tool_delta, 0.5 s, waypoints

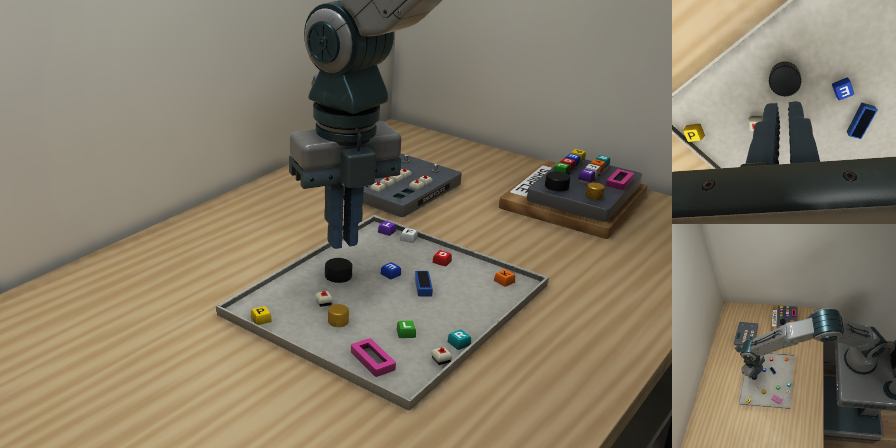R 17 431 823, 0 100 0, 93 0 37, 8. Base. Camera 1318, 1 45 89, 100 -2 0

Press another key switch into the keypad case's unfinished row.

R466465504500499512501 B500500500
